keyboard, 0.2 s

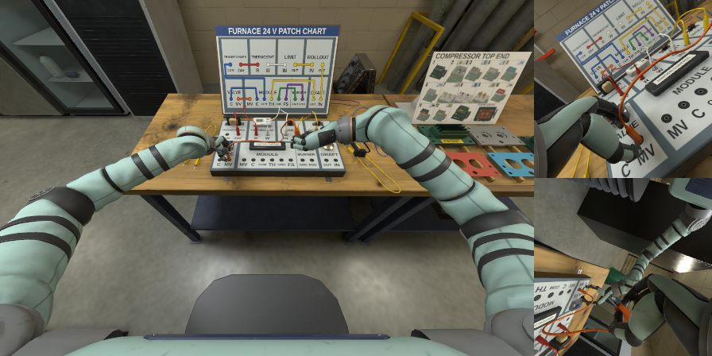R 81 335 378, -50 47 73, -82 0 -57, 3, tips 15 27 91, 15 47 91, 5 38 52. L -155 500 471, 21 97 8, 0 8 -100, 37, tips 13 -14 104, 20 -64 105, 5 -64 105. Base. Head 0 49. Camera 571, 0 81 58, 100 0 0

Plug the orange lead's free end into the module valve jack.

R> x3 L> r26 s2 z3 thumb 0 2 0 index 0 -3 0 middle 0 -3 0
